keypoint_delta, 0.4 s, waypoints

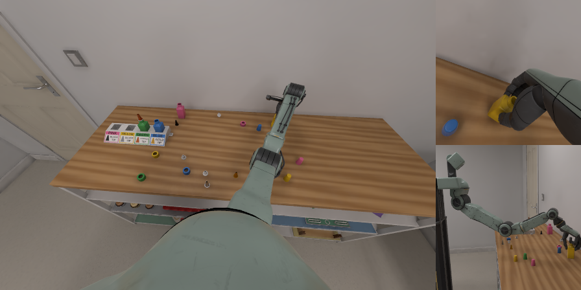R 362 567 691, 0 100 0, 44 0 90, 37, tips 19 27 148, 30 83 150, 7 82 149, -14 50 69. Base. Head 5 50. Camera 640, 0 77 64, 100 0 0

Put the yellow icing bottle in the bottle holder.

R500456500508500515495500488t502527493i499487496m500487495r500501499 B500500500 E501500
